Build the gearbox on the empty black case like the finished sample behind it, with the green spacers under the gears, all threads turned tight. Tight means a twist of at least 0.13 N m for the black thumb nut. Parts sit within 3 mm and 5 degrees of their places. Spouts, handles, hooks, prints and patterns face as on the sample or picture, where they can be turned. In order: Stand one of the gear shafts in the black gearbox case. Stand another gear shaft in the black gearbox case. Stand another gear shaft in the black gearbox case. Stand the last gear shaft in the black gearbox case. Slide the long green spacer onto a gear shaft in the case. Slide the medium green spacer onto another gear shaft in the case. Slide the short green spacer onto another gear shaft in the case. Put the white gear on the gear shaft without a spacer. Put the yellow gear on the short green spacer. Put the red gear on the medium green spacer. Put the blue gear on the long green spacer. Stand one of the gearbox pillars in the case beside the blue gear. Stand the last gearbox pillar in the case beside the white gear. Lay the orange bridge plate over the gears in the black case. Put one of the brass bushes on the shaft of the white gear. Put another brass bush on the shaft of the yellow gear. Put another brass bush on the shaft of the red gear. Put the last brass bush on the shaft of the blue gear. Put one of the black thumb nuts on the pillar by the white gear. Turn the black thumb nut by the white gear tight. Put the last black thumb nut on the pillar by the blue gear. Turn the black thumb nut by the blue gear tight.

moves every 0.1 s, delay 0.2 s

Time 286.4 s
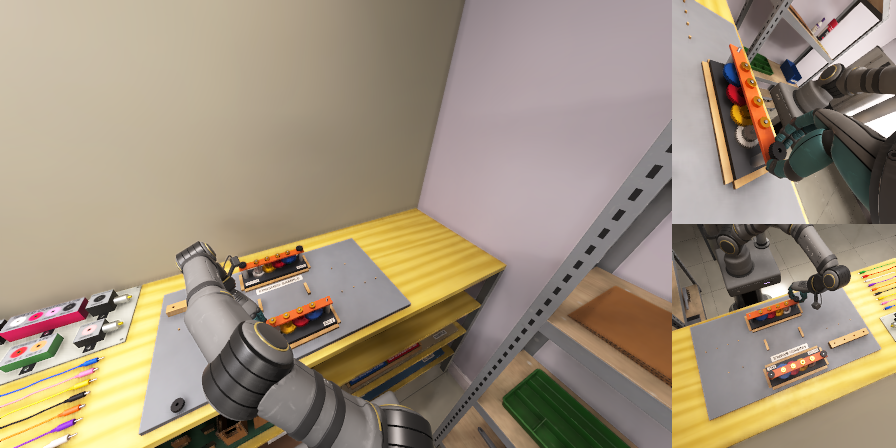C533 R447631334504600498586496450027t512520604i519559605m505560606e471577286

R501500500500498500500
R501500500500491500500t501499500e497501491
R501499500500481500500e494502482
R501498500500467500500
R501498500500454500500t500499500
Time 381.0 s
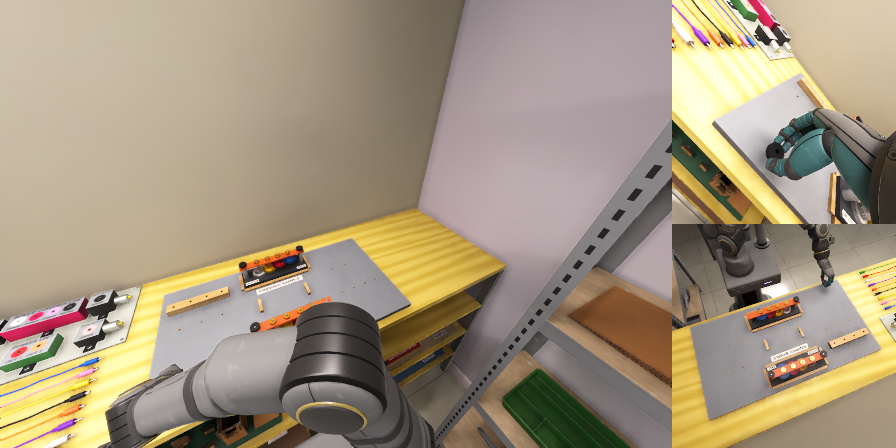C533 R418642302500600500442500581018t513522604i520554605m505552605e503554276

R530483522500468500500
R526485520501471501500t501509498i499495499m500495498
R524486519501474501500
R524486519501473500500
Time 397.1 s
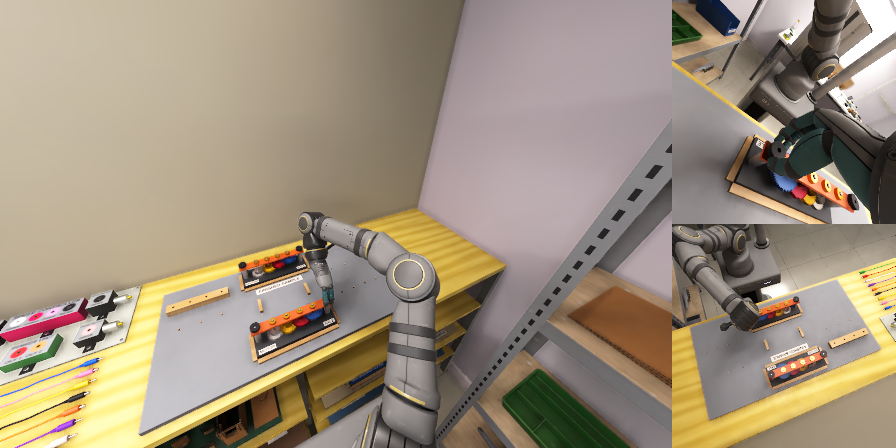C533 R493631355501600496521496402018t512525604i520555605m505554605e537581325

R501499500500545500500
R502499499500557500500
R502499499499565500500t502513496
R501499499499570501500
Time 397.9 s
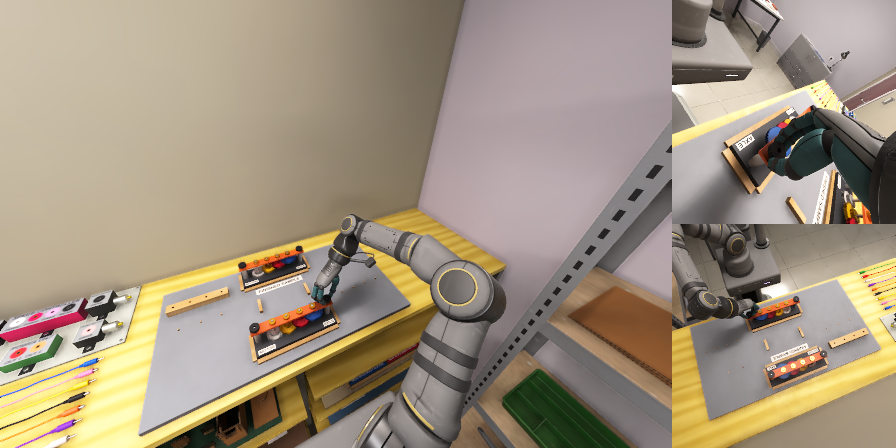C533 R493631354496600499407496464017t511524604i520554605m506553605e552567303

R500501499500572500500e480469430
R500502499499570500500e482480438
R500502499499567500500e485489446
R500501499500556500500e484492458
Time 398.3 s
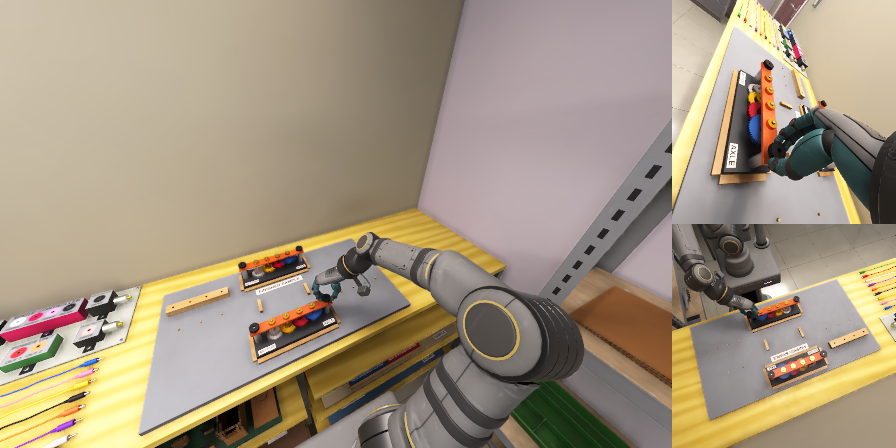C533 R493631355496600501407496537017t511524604i520554605m506553605e546556279

R499500499501543500500t504514496
R499499499501533500500e481494478
R498500499500529500500e483496485
R498500499500528500500
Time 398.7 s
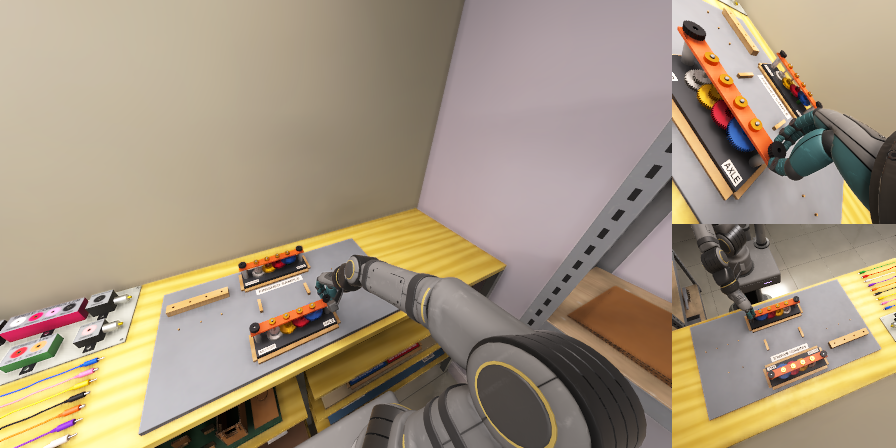C533 R493631354498600503447496585017t512525604i520555605m506554605e540554267

R498500499500529500500
R498499499500531500500
R498499500501533499500
R498499501501535499500
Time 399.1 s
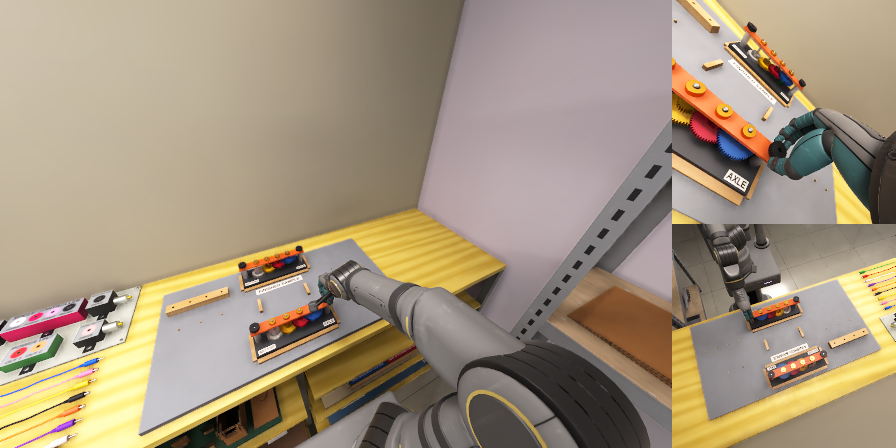C533 R493632354498600503475497597017t512525604i520555605m506554605e538553266

R498499501501543499500
R498499501501555499500e471494528
R498499501501565499500e453495531
R498500502501570498500
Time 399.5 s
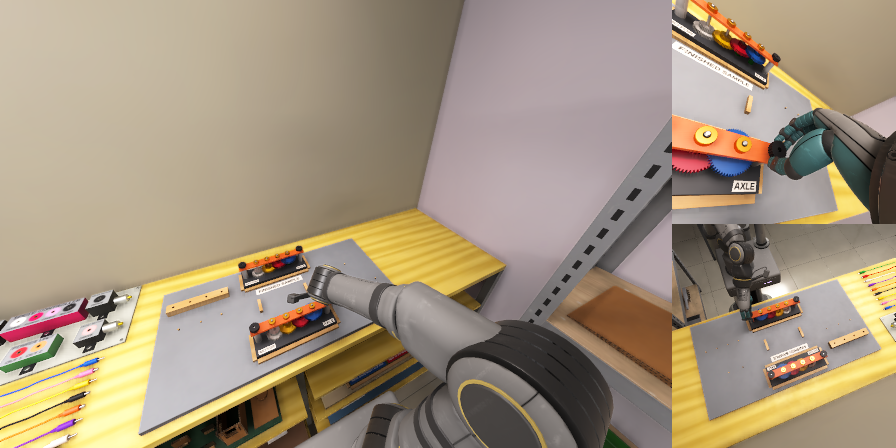C533 R493632354501600502534498594017t512525604i520555605m506554605e534552272

R499499502501571498500e408506512
R499498502501572498500
R498497502501572499500e406528511
R498498502501572499500
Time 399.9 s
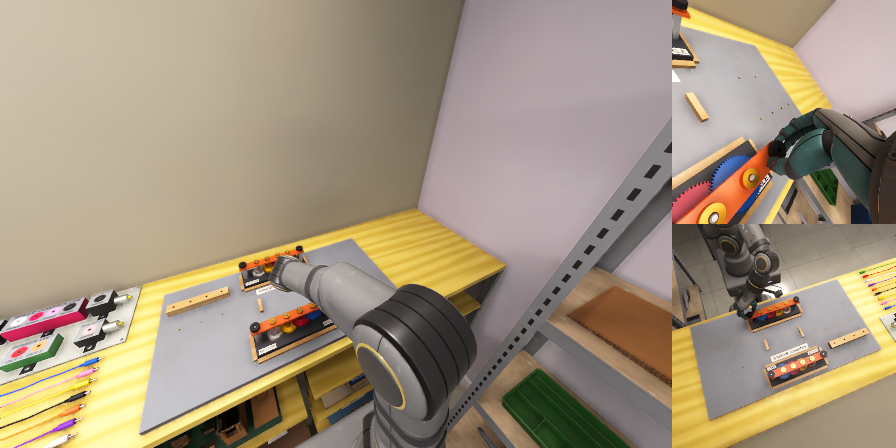C533 R494632354503600501588497547017t513524604i520555605m506553604e507553279

R499499502500571500500e444538538
R500499501499571500500
R501499501499568500500
R501499501499563500500
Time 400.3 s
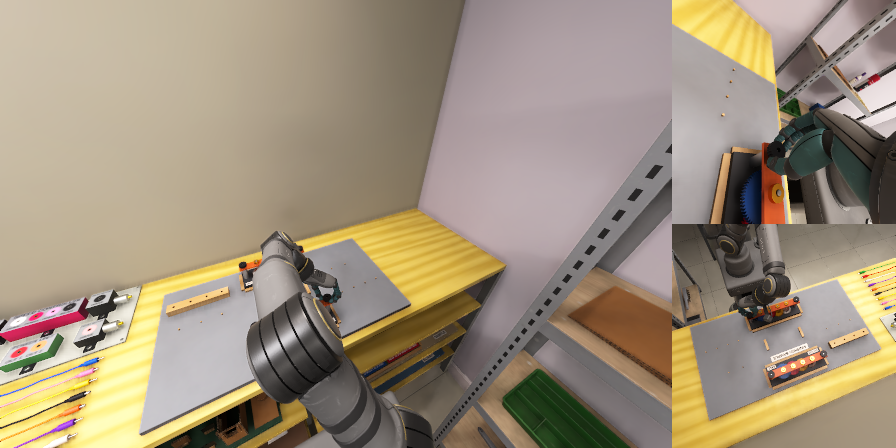C533 R493631354503600498589496455017t513524604i520555605m506553604e485565289

R501499501499552500500
R501499501499540500500
R502499500499526500500
hold
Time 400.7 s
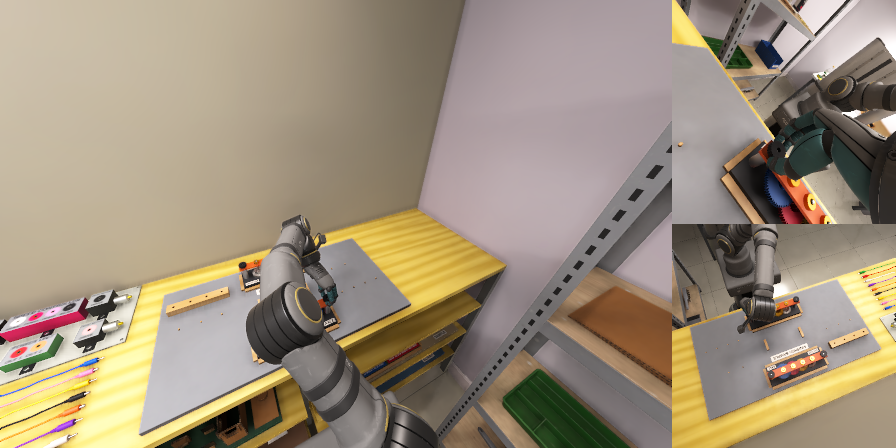C533 R493631354502600496552496415017t513524604i520555605m506553604e482574300

R501498500
hold
R501498500500500500500
Rt502513496m499495498
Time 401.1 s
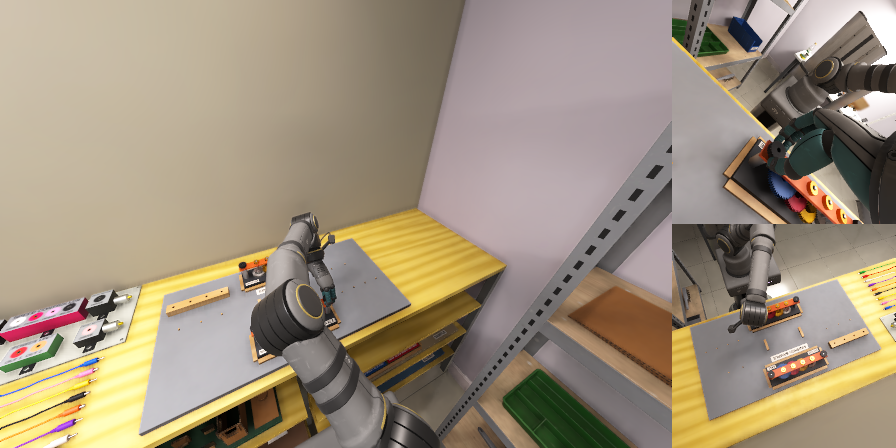C533 R493631354502600496541496409017t512524604i520555605m505553605e482575302

Rt501506498i500497499m500498499
Rt500499500i500501500m501500500
Rm501501500
Rt500499500i500502500m500502500
Rt500499500i500502500m500502500
Rt500497500i500504500m500503500
Ri500502500
Rm500503500
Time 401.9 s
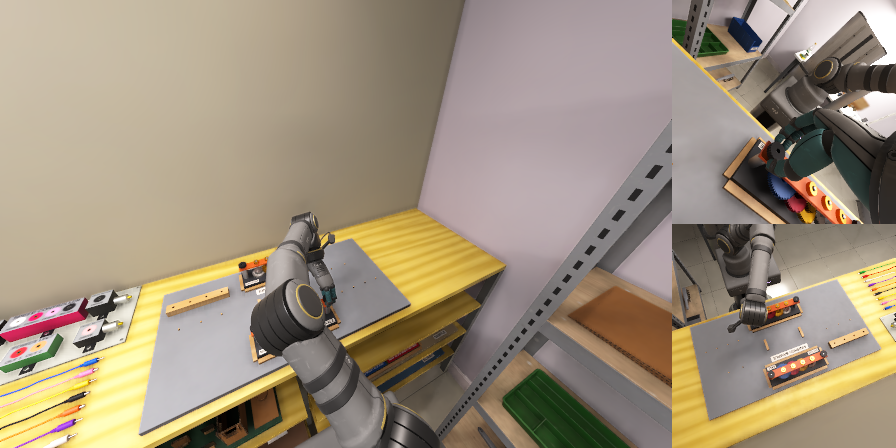C533 R493631354502600496541496409024t512521604i520558605m506556605e482575302

Ri500501500m500503500
Rt501499500
R501500500500495500500t501499500m499502500
R501499500500486500500i500501500
R500499500500473500500
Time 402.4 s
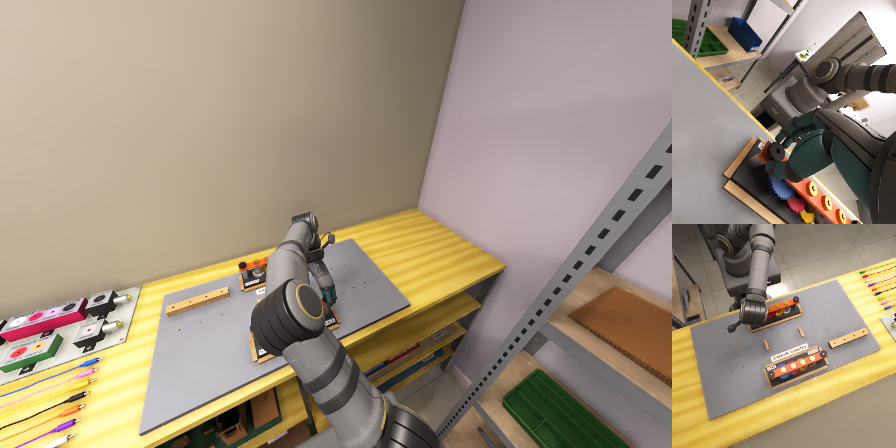C533 R493631354502600496541495409028t512519604i520560605m506560605e482575302

R500498501500459500500e498487477
R500498500500447500500
R500499500500437500500e511472458
R500499499500432500500
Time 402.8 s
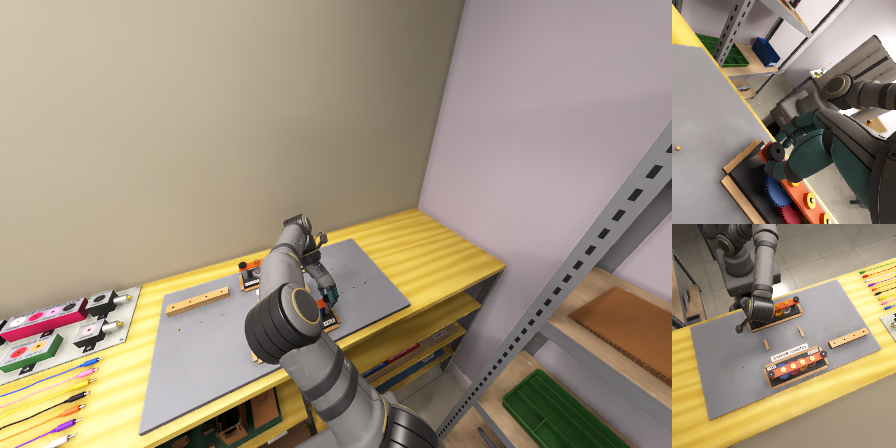C533 R493631354503600497570496428030t513519604i520560605m505561605e481571295

R500499500500429500500e538463455
R501499500500429500500
R501499500500430500500e578462475
R501501500500434500500
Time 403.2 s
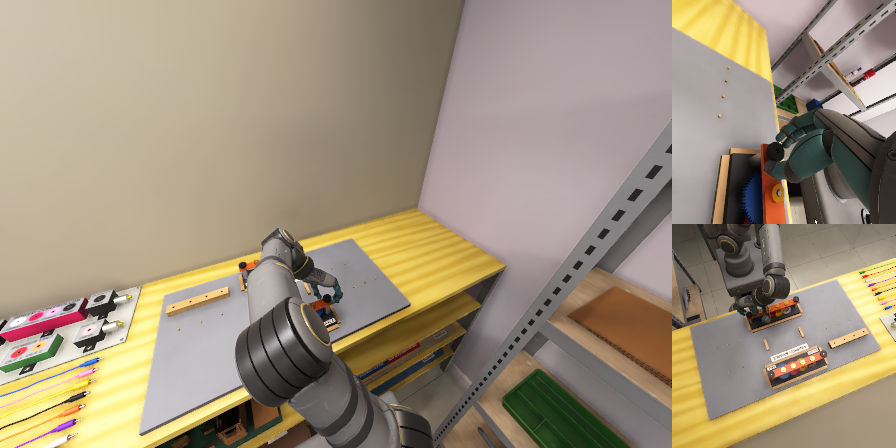C533 R493630355504600500600496501030t513519604i520561605m505561605e492559279

R500503500500438500500e615484517
R499504501500440500500
R499500502501437501500e610519519
R500498501501434501500
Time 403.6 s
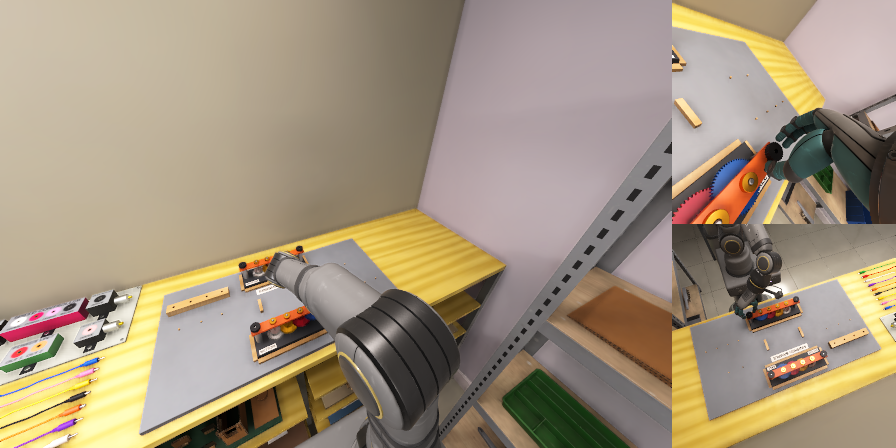C533 R493631354503600502570497571030t513519604i520561605m505561605e527552281

R501497501501431501500
R501498500500430501500e584553501
R501499501500429501500
R501499502501429501500
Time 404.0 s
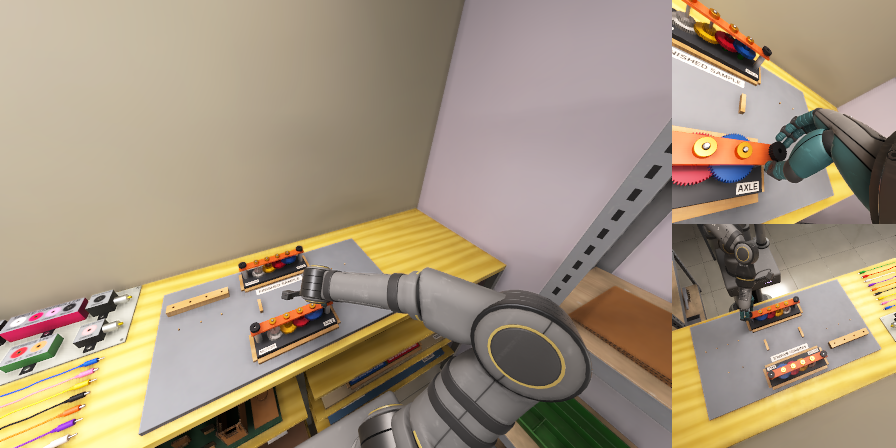C533 R493631354500600503498497600030t513519604i520561605m505561605e561565283

R501500502501429501500
R501500502501428501500
R500501501500428500500
R500501501500427500500e488558558
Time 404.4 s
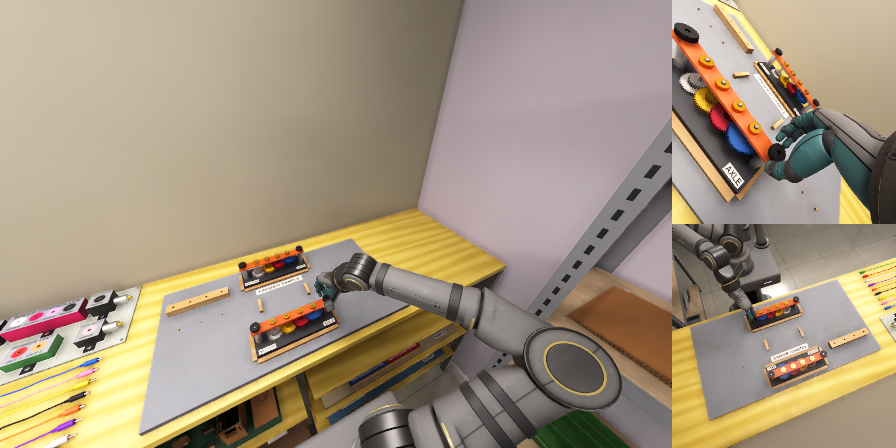C533 R493630354497600502425496566030t513519604i520561605m505561605e579592292

R499501501500427500500
R499501501500427500500e462528558
R499500501500428500500
R499500501500428500500e449493546
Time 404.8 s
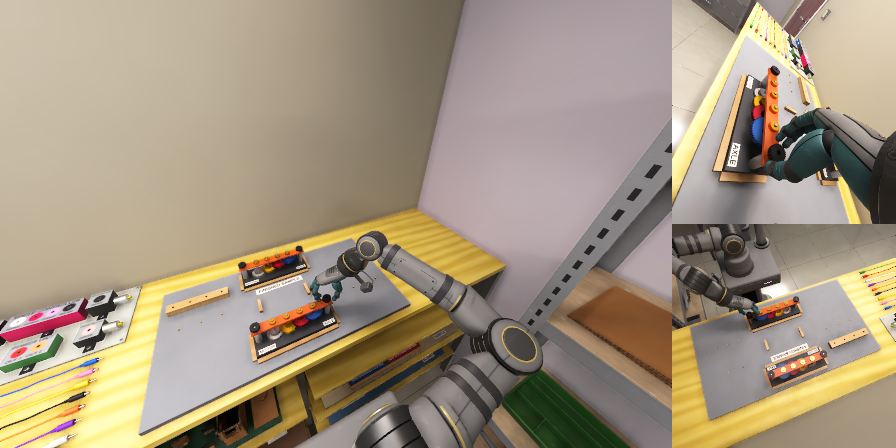C533 R493631354496600499401496486030t513519604i520561605m505561605e572608312

R500500501500428500500e447469535
R500499501501429500500e446452524
R500498501501434500500e447447514
R499498501501441500500e448441502
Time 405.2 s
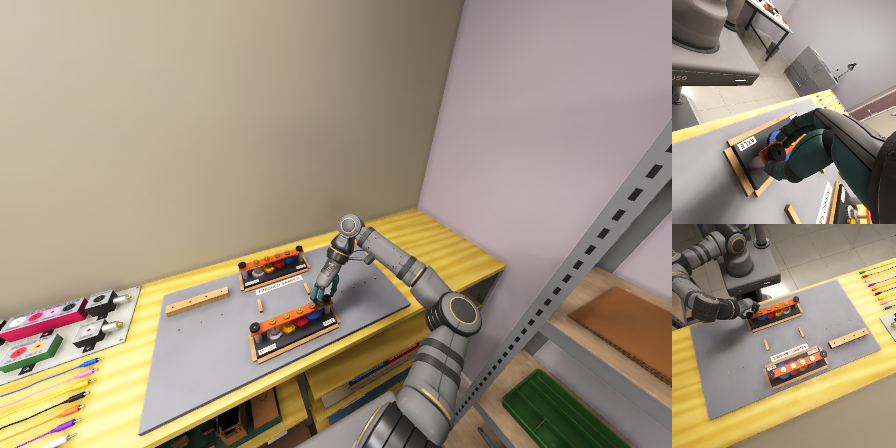C533 R493631354497600495446495416030t513519604i520561605m505561605e555602326

R499498501500453500500e454445493
R500499501500465500500e462455489
R501499501501479500500
hold
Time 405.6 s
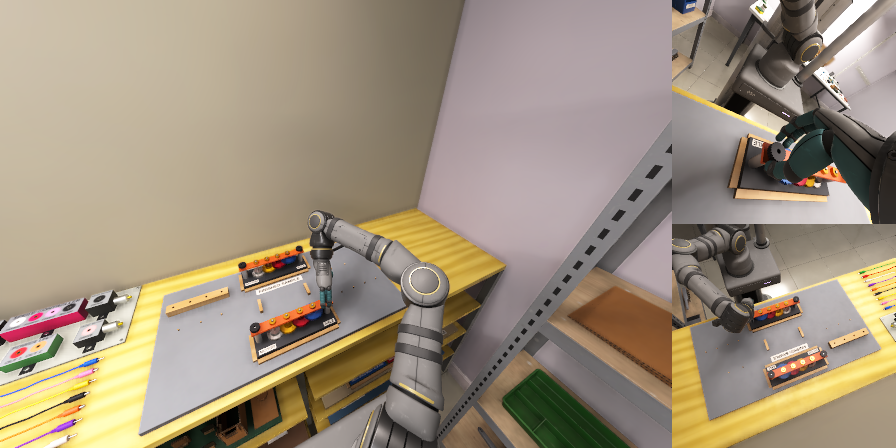C533 R493631354501600495510495401030t513519604i520561605m505561605e539584326

hold
hold
hold
Rt500504500i500496500m500496500
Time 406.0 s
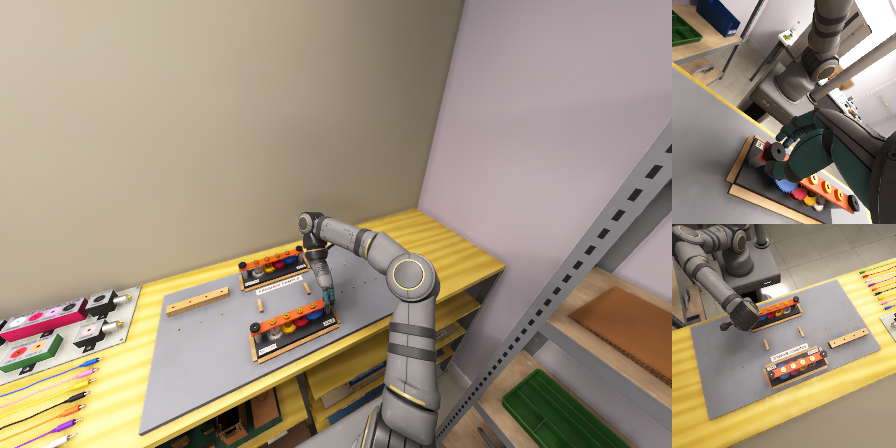C533 R493631355501600496523496403030t513519604i520561605m505561605e537581325

hold
Ri500496500m500496500
Rt500503500i500496500m500496500
Rt500503500i500496500m500496500
Rt500499500i500498500m500498500
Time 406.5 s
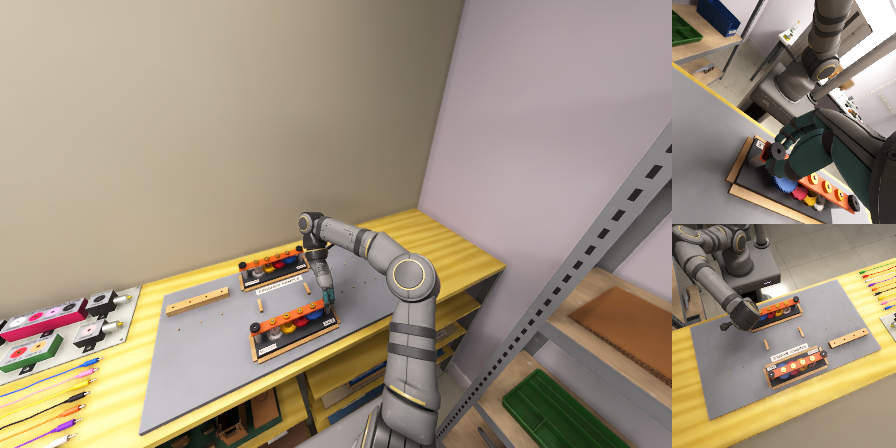C533 R493631355501600496523496403022t513522604i520557605m505557605e537581325

Rt500504499m500499499
Rt501510497i499497498m500497498
Rt501514496i499495498m500495498
hold
R500499499499504500500i499494499m500494499
R500499499499512500500m500494498
R501500500500525500500t501512497i499493499
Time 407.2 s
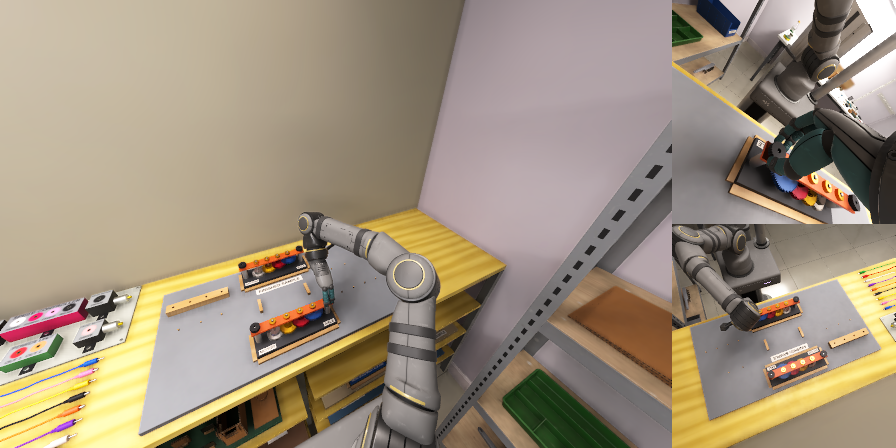C533 R493631355501600496523496403018t513525604i520555605m505554605e537581325

R501500500500539500500
R501500500500552500500
R501500500500562500500
R501500499500568500500
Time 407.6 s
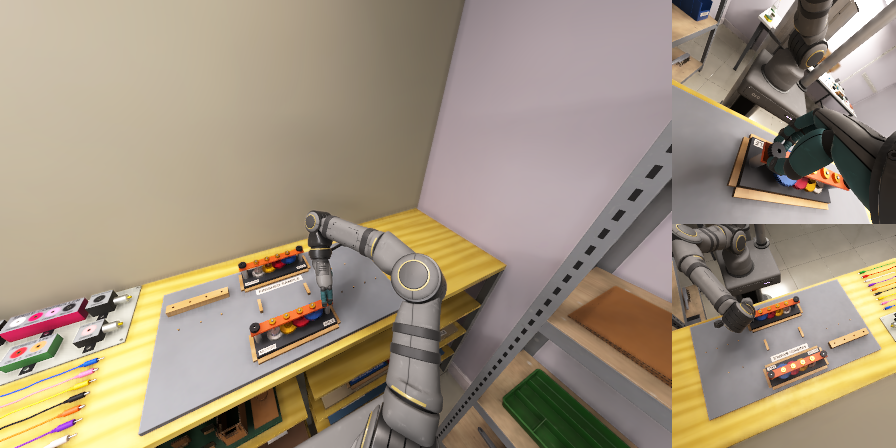C533 R493631354500600495491495400017t513524604i520554605m505553605e542579321

R501499499500571501500
R500499499500572501500
R500499499500572501500
R500499499500572500500
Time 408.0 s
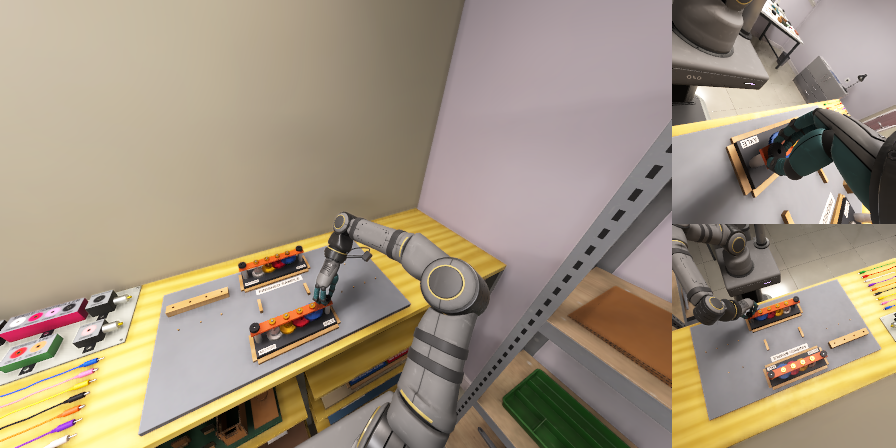C533 R493631354496600498416495445017t512524604i520553605m505553605e552569305

R500500499499572500500e479464429
R500502499499570500500e480475435
R501503499499568500500e485485443
R500502499500562500500e485491452
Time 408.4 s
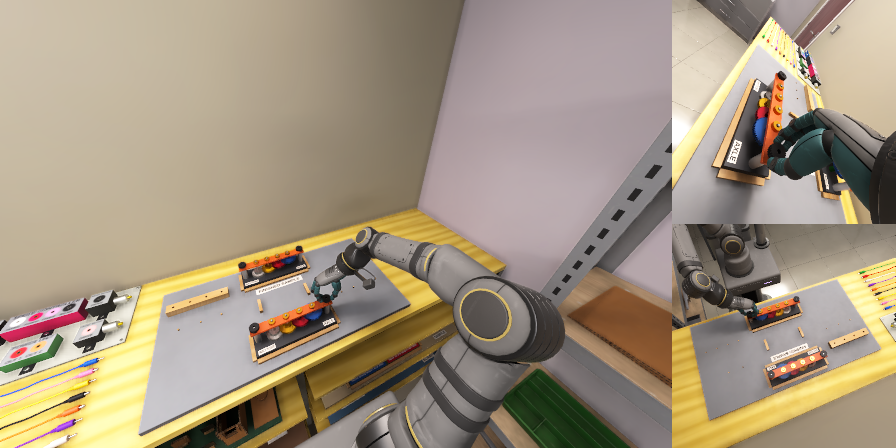C533 R493631354496600500402496517017t512524604i520554605m505554605e547557282

R500500499501550500500e483493464
R499500500501538500500
R499500500500530500500e480495482
R499501500499527499500
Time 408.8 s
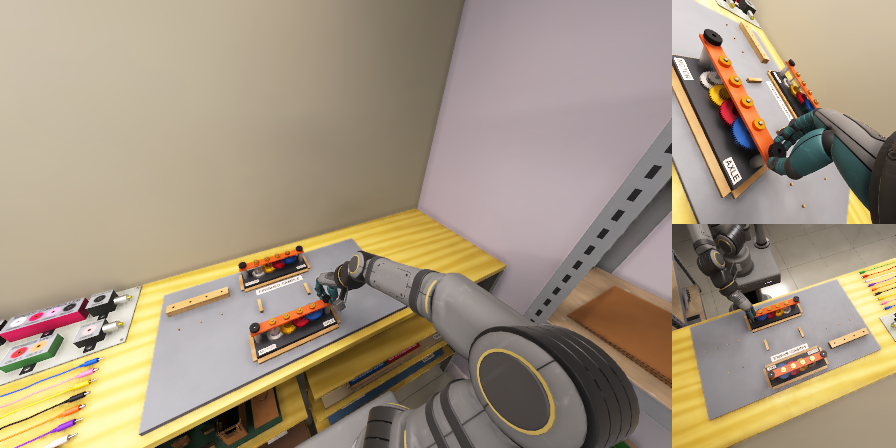C533 R493631354497600503436496577017t512525604i520554605m505554605e541554268

R499501499499528500500
R499501500500530500500
R499500500500533500500
R499500501501535499500
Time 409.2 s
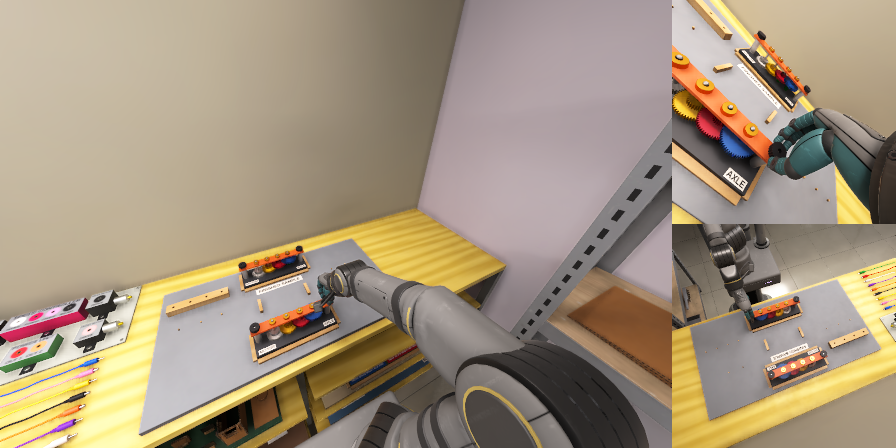C533 R493632354498600503465497594017t512525604i520554605m505555605e537553265

R499500501501538499500
R499500501500549499500e480496524
R499500501500560499500e463495530
R499501501500568499500t503512497i499493498
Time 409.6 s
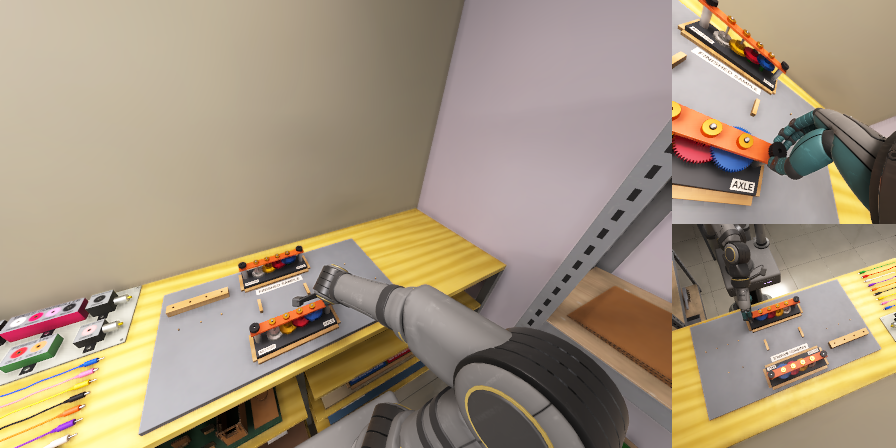C533 R493631354500600503515497599017t512525604i520554605m505555605e535552270

R500501501500571498500e418501518
R500499501500572498500
R499498501501573498500e401523508
R499498501501572499500t502513496m500496499
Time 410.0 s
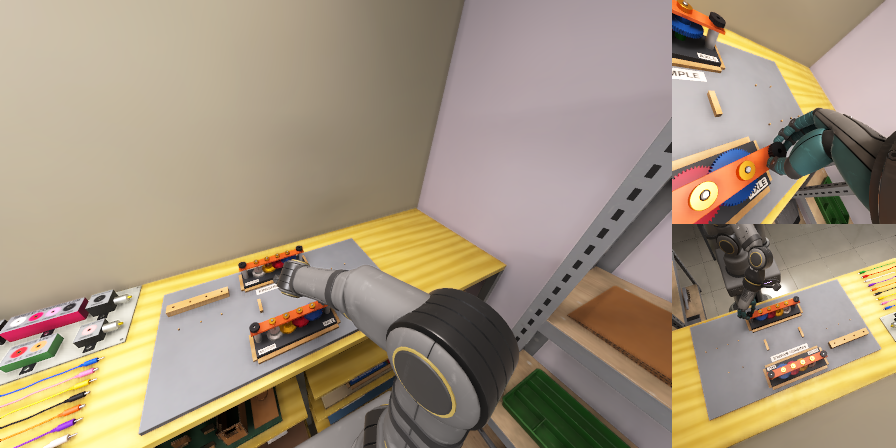C533 R493632354502600501576498565017t513524604i520554605m505553604e512552279

R499500501500572499500e433537532
R499500501499571500500
R500500501499570500500e469536546
R500500501499565500500
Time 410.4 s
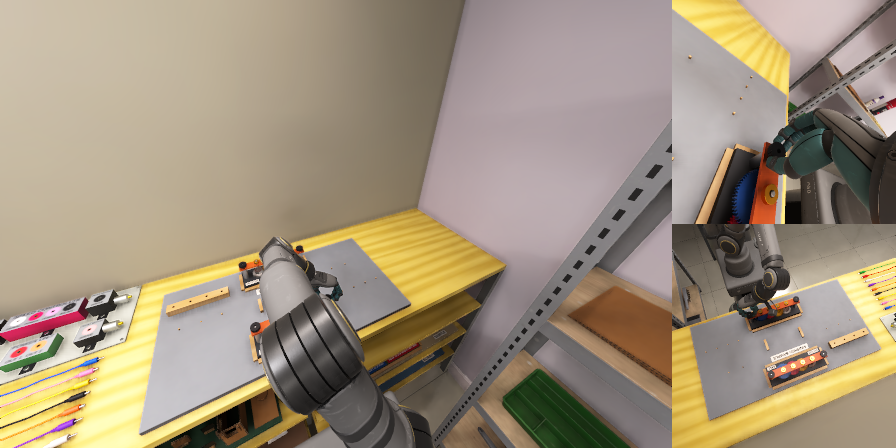C533 R493631354504600499596496474017t514524604i520554605m505554605e487564287

R500500501499558500500e488528535
R500499501499546500500
R500499500500533501500
R500499500500519501500
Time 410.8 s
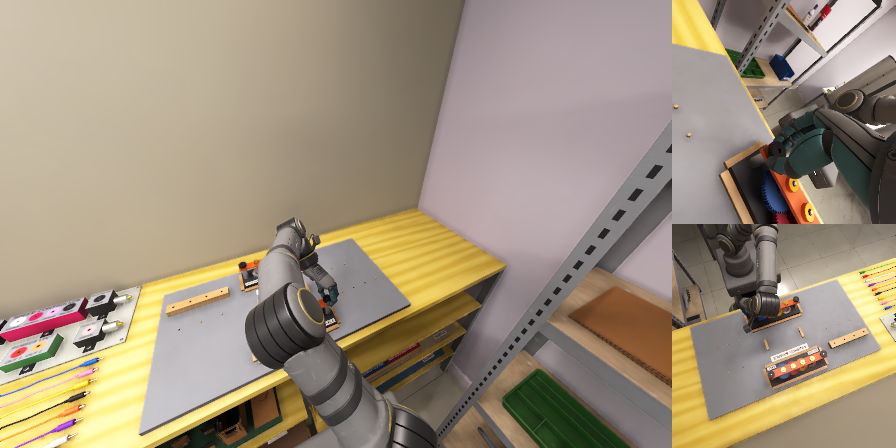C533 R493632355503600496556495417017t514525604i520554605m505554605e481574300

hold
hold
hold
Rt500509498i499495499m500497499
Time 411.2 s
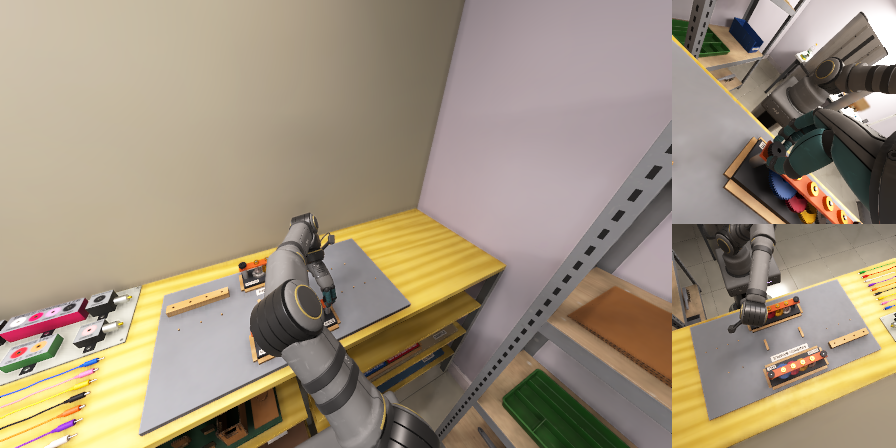C533 R493632355502600496541496409017t514525604i520554605m505554605e481575302

Rt500503500i500499500m500499500
Rt500499500i500501500m500501500
Rt500499500i500501500m500501500
Rt500498500i500502500m500502500
Rt500498500i500502500m500503500
Rt500496500i500504500m500504500
Ri500504500
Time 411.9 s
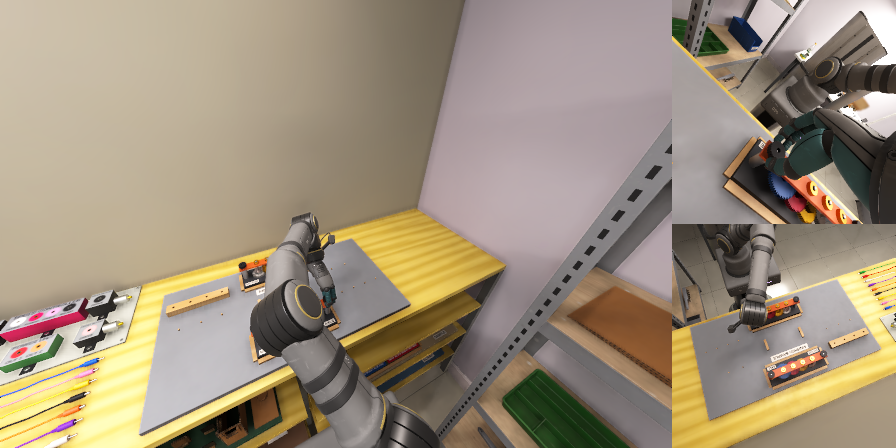C533 R493632354501600496542496409023t514522605i521557606m505557605e481575302

Rt499497500m500503500
hold
R501500500500498500500
R501499500500491500500
R501499500500480500500
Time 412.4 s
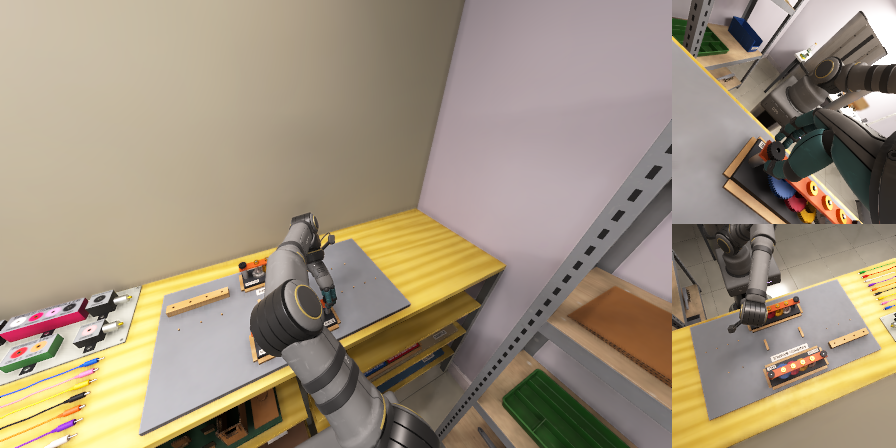C533 R493632354501600496542496409030t513518605i521561606m505560605e481575302

R500499500500466500500e499490481
R500499500500453500500
R500498500500442500500e507476462
R500498500500434500500
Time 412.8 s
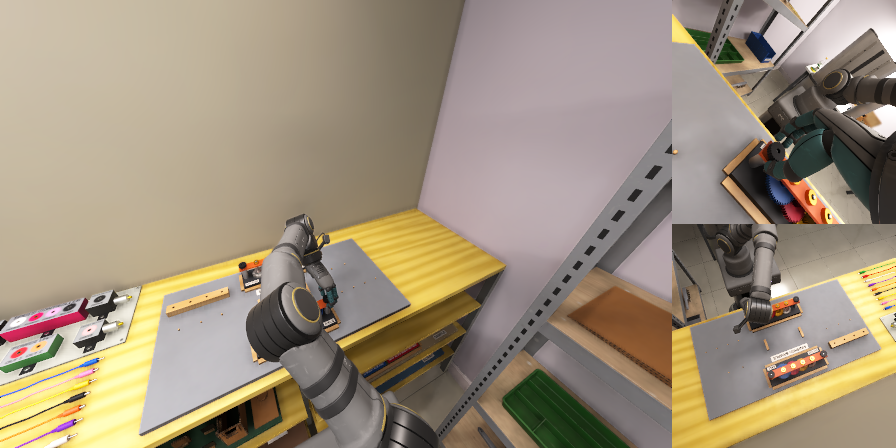C533 R493631354502600496564496423030t513518605i521561606m505561605e481572296

R500499500500430500500e529464453
R500499500500429500500
R501499500501430500500e566461467
R501500500500432500500
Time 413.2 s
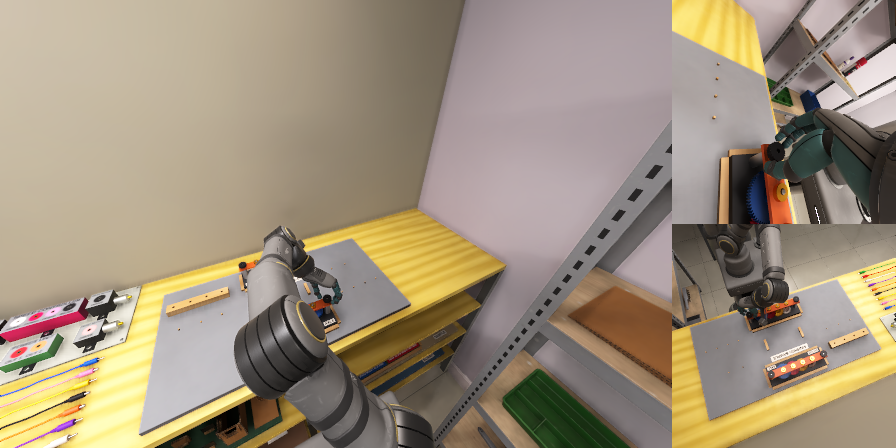C533 R493631354504600499599496490030t513518605i521561606m505561605e489561281

R500502500500436500500e610476508
R499503500500439500500e617492522
R499502501500439501500
R500499502501436501500e608525514
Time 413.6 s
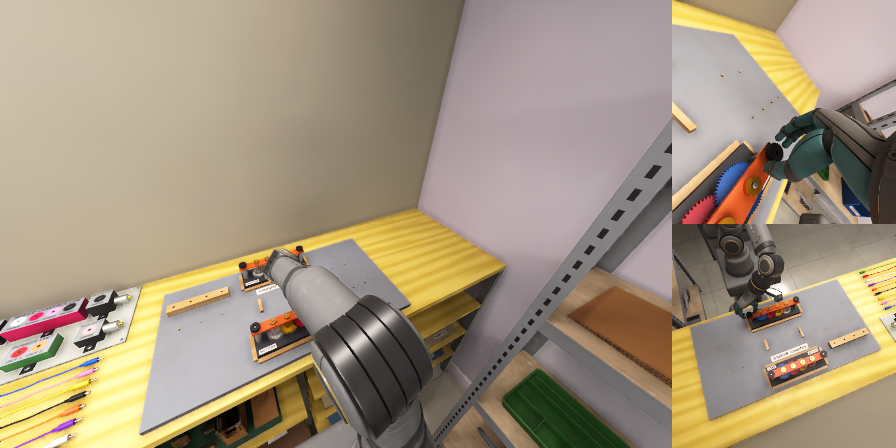C533 R493631354503600502570497571030t513518605i521561606m505561605e522551280

R501498501501432501500
R501498501501430501500e590549500
R501498501501429501500e579557502
R501499501501429501500
